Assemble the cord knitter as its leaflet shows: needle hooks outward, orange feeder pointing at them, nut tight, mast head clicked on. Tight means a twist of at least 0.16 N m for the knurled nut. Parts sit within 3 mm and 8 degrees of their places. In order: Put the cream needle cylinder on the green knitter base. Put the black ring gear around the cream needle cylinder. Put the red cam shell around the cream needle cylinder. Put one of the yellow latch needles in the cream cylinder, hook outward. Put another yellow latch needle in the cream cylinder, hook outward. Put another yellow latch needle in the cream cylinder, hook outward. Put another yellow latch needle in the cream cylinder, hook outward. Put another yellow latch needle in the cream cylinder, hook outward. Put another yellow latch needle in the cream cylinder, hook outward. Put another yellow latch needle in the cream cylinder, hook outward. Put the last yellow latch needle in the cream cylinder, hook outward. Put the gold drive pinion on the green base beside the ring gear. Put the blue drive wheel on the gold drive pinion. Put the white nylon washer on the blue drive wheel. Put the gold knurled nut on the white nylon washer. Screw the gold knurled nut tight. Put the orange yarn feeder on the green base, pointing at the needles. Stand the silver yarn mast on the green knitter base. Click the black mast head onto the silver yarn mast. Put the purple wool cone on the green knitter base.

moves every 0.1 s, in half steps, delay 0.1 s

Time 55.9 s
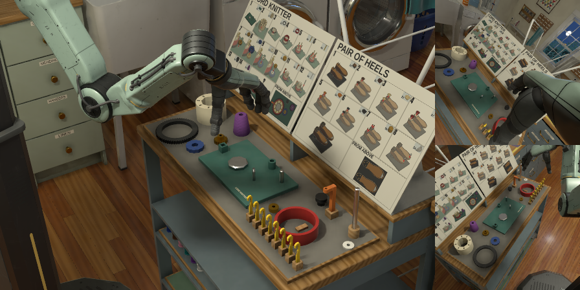C534 R499718599500600500568500574115t519487648i527625649m505626650r484626645e421708610

hold
Rt500498500i500503499m500501500
Rt500490496i500512494m500507496r500503498
Rt499481490i500519489m500514491r500512493
Rt500475484i500524483m500522484r500522485
Rt501479483i500520482m500522483r500524482
Rt503487488m500513489r500514488
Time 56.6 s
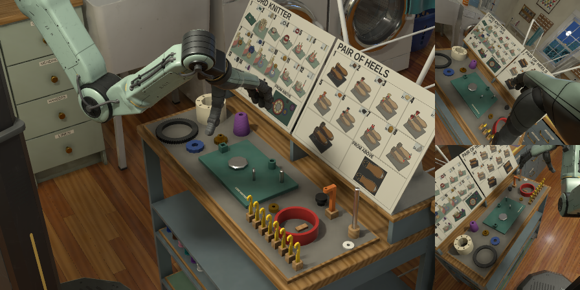C534 R499718599500600500568500574115t519461632i527650633m505648635r484647632e421708610

Rt501495493i500505493m500508492r500507493
Rt499498497r500505495
Rt498500499i500498501m501500500r500502499
R498506517500496500500t499504503i500495505m500495505r500495505
R493518542500492500500t500507507i500491508m500491508r500490509
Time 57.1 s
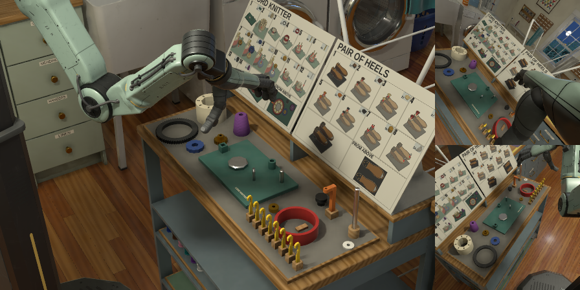C534 R499719600500600500567500575115t519457626i527653628m505653629r484654625e421709611

R489532574500486500500t500510510i500490510m500489510r500488510
R485542601500478500500t500511509i500489510m500489510r500489509
R483548613500476500500t500511508i500489509m500489509r500489508
R482550616500476500500t500509506i500488508m500489508r500489508
R482550616502476499500i500489507m500489507r500489507
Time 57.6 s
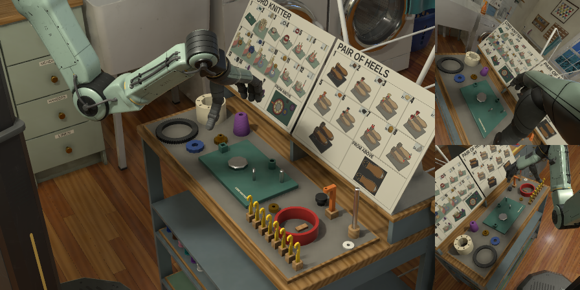C534 R495730626500600499551501586115t520473640i527636643m505636644r484636640e413714624

R482550616502476499500t500504501i500489506m500489505r500489505
R482550616502476499500t500503501m500494503r500494503
R482550616502474499500t500505503i500493503m500495502r500495501
R482550616503474501500t500507505m500496501
R482552616503476501500t500510505m500497500
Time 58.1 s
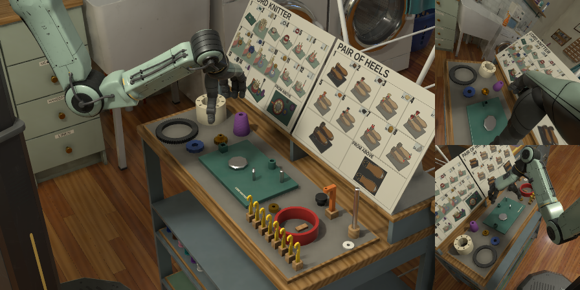C534 R489744658499600499529501596115t519480645i527623650m505625650r484624645e406718634

R484550615504476498500t500507503
R484550615504476498500t500503501
R483550618502476499500t500505501i500498500m500498500
R483550618502476499500t500501500i500502499m500500501
R485548617504476498500t500503501i500502499
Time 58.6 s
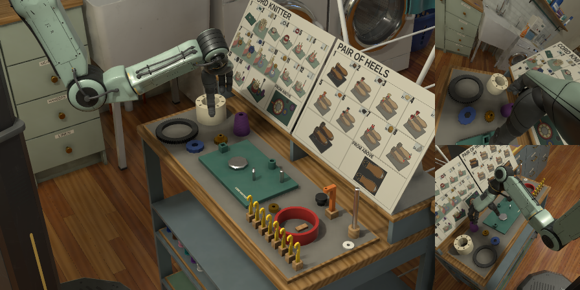C534 R484759691499600498506502600111t520490648i527617651m505622650r484624645e405718642

R485548617504476498500t500499500i500506498m500501500
R484548615503476501500
R485548612503476501500
R489546590504482498500
R493542556504490498500
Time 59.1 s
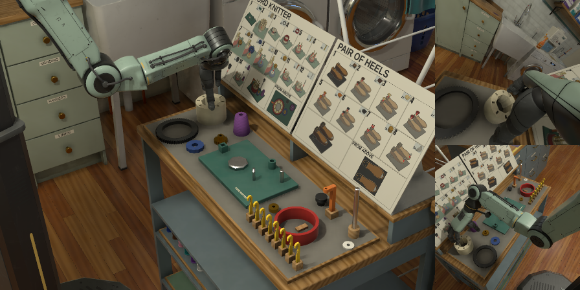C534 R479772720500600498485501599112t520489648i527618651m505623650r484624645e412714653

R496528527504494498500
hold
hold
R502500499
hold
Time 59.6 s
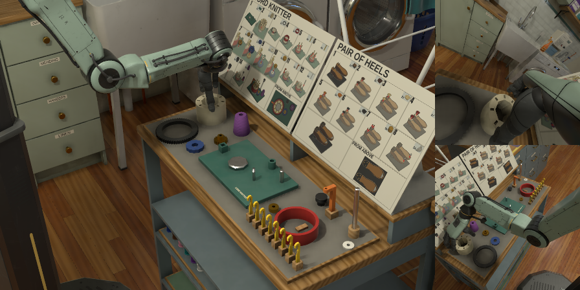C534 R479776724500600500482500598112t520489648i527618651m505623650r484624645e413713655

R503512501
R506528499
R505536497
R502534499
R500524500
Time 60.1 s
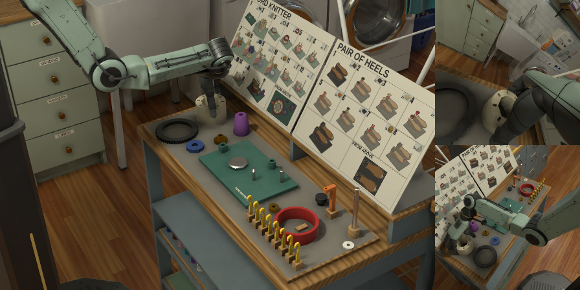C534 R480783723500600500482500598113t520489648i527618651m505623650r484624645e415713655

hold
hold
hold
Rt500502501r500499500
Rt500506501i500502499m500496500r500496500
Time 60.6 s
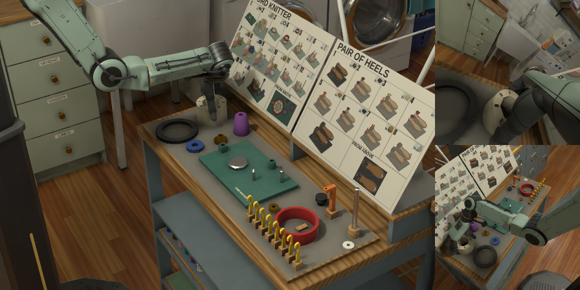C534 R480784723500600500482500598112t520489648i527618651m505623650r484623645e415713655

Rt500507501i500500499m500495500r500495500
Rt500499500i500503499m500495500r500495500
Ri500506498m500495500r500494500
Rm500495500r500494500
Rm500495500r500494500
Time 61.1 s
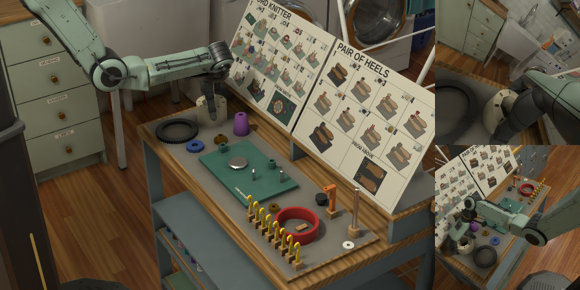C534 R480784723500600500482500598108t519490648i527619651m505615650r484615645e415713655

Rm500495500r500494500
Rm500495500r500494500
Rm500495500r500494500
Rt500498499m500495500r500494500
Rm500495500r500495500
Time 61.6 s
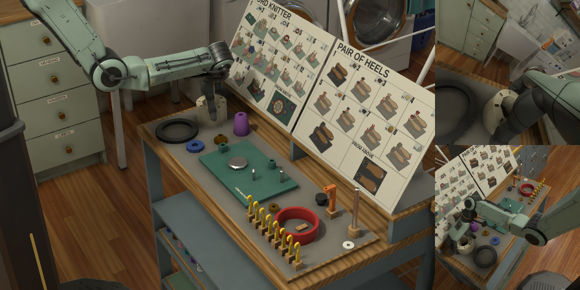C534 R480784723500600500482500598105t520489648i527619651m506608650r484605645e415713655

Rt500504501i501504499m499500500r500506500
Rt500513503i500499500m500499500r500507500
Rt500521504i500494502m500496500r500505500
Rt500519503i500491502
Rm500492499
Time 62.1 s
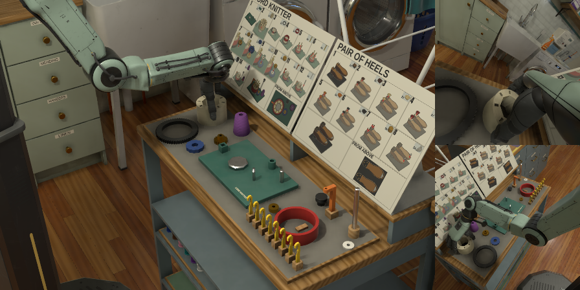C534 R480784723500600500482500598093t520500650i527615652m505609650r484610645e415713655

Rt499512501i500495501m500488499
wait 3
R499478480500502500500
R498456454
R499446421500504500500
R501450395
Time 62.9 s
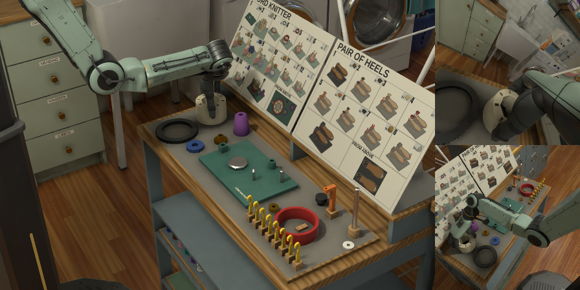C534 R480778717501600500483500599091t520500650i527613652m505609650r484610645e410715650

R503460381499504503500
R505472377498506501500
R516482376498506501500
R529490379496506502500
R545498384496504502500
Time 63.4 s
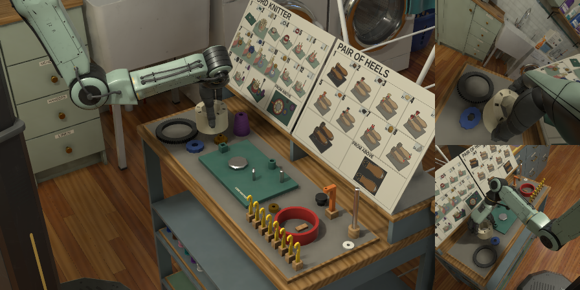C534 R482770684501600501488499599091t520500650i527613652m505608650r484610645e407717640

R558504388498504501500
R563508392498506501500
R558514399
R542522426497504499500
R524526456
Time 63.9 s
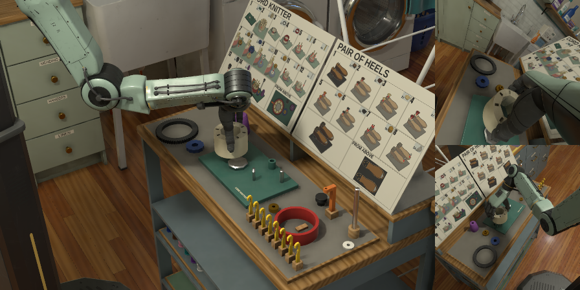C534 R497772656500600501493499600091t520500650i527613652m505608650r484610645e420712632

R510516481
hold
hold
hold
R496502502500496500500
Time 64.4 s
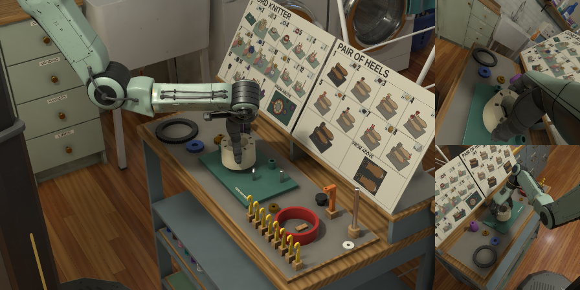C534 R500775652500600500494500600091t520500650i527613652m505608650r484610645e421712631

R494506506500494500500
hold
Rt498512501m501489499
R500500500
R500502500
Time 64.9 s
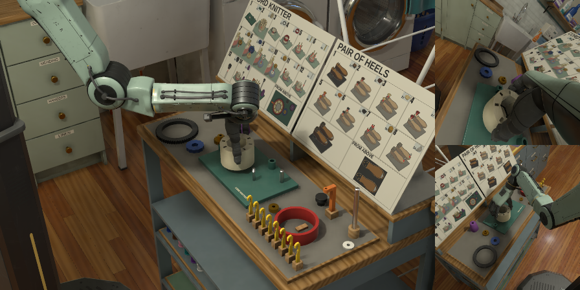C534 R499776653500600500491500600091t519500650i527613652m505608650r484610645e422712631

R500504500
R500506500
R500510500
R500510500
R500506500
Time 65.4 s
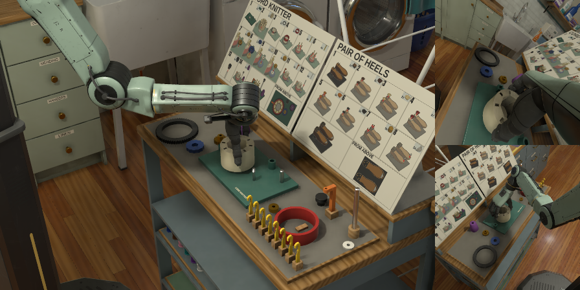C534 R499778653500600500491500600091t519500650i527613652m505608650r484610645e422712631

hold
hold
hold
R498504501
R500508500
R499506498t500512501
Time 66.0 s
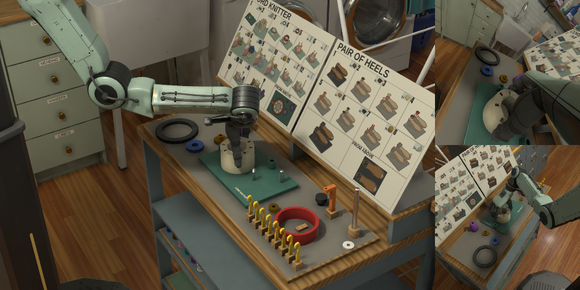C534 R499780653500600500491500600091t519500650i527613652m505608650r484610645e422712631

hold
R500500500
hold
Rt500509501m500491499
Rt500503500i500499500m500497500
Rt500499500i500501500m500501500
Rr500501500
Ri500501500m500501500r500502500
Rt500500501i500501500m500501500
Rt500498500i500502499m500503500r500504500
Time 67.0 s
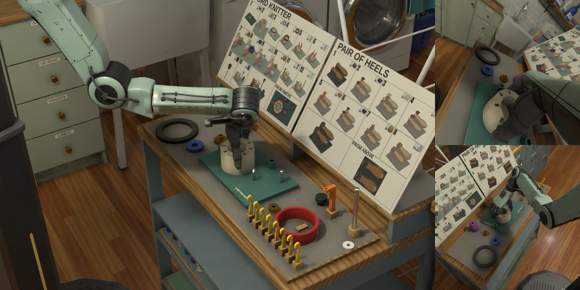C534 R499780652500600500491500600096t519498650i527615652m505610650r484611645e422712631

Rt500494499i500507497m500508500r500507500
Rt500493498i500509496m500510500r500510500
Rt501492498i500516493m500510500r500509500
Rt501495499i500517492r500506500
R500500500t501500500i500509496r500503500
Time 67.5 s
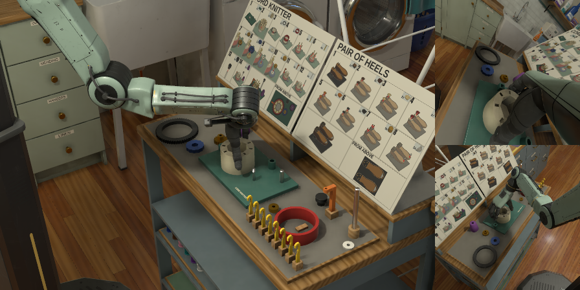C534 R499780652500600500491500600115t519488648i527624649m505622650r484622645e422712631

Ri500499500
hold
R500498500i500496502
R500486500t499500500i500496502
R500472500
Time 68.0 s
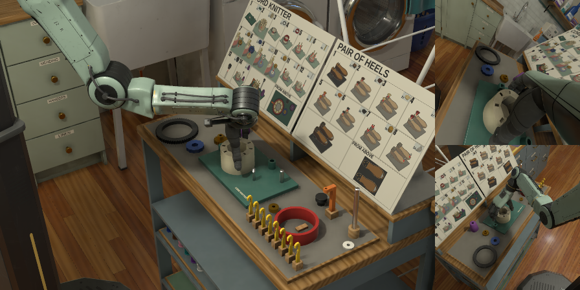C534 R499780652500600500491500600115t520489648i527627648m505623650r484624645e422712631

R498456501i500497501
R498448501
R500452500
R500464500
R500480500
